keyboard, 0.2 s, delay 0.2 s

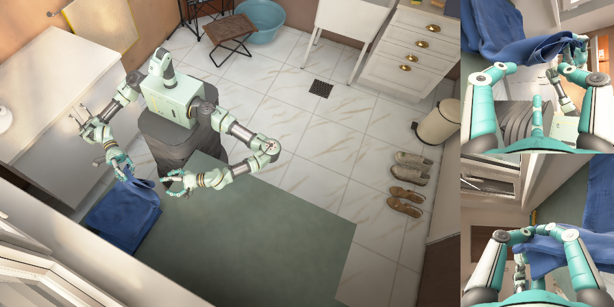R -445 1130 518, 52 19 -83, 19 92 33, 4, tips 0 -11 145, 10 1 143, -5 8 142. L -282 1191 526, -97 25 5, -25 -95 -21, 75, tips 0 46 146, 40 -23 147, -39 -23 146. Base. Camera 2183, 0 87 49, 100 0 0

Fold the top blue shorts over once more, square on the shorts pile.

R> z18 L> a4 f3 s9 i3 j3 z5 thumb 0 1 0 index 1 -1 0
